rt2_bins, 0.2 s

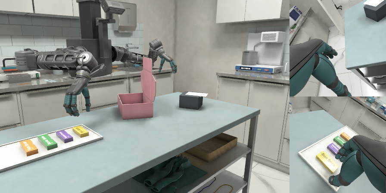R 467 -628 88, 18 0 -98, -3 -100 -1, 48, tips 15 15 124, 21 78 126, 4 78 125, -12 79 122. L 488 249 155, 0 0 -100, -100 0 0, 96, tips 15 12 123, 21 -106 124, 4 -106 125, -13 -107 122. Base. Camera 1095 -1265 356, -45 86 -24, 89 46 -1

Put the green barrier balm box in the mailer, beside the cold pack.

0 124 91 124 129 128 110 128 128 128 128 128 128 128 128 128 128 128 128 128 128 128 128 128 128 128 0 128 128 128 128 128 128 128 128 128 128 128 128 128 128 128
